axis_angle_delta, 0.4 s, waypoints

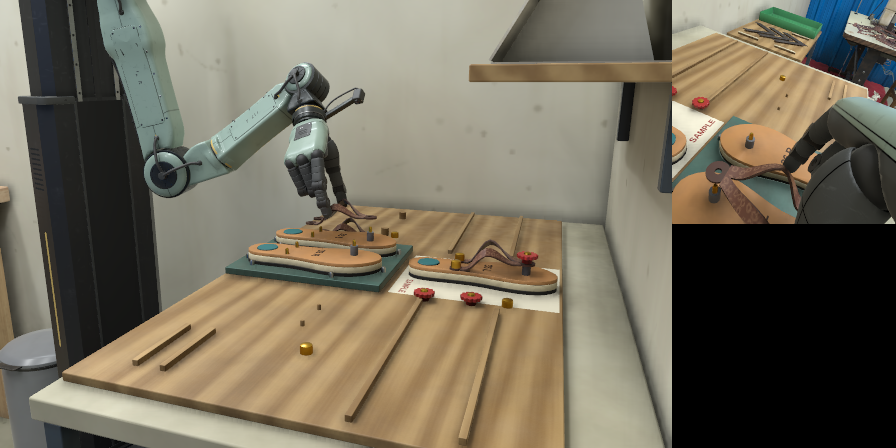R 526 114 111, 33 11 -94, 37 -93 2, 46, tips 19 13 149, 20 102 150, 8 54 76, -13 51 67. Base. Camera 1212 -689 343, -63 74 -25, 76 65 0

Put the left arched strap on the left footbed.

position: -0.3 0.7 -0.5; rotation: 0.55 0.28 -0.79 1.5; gripper: 3.1; thumb: 0.0 1.4 -0.1; index: 0.1 -1.4 -0.1; middle: 0.0 -0.1 0.1; ring: 0.0 0.0 0.1
base: 0.0 0.0 0.0
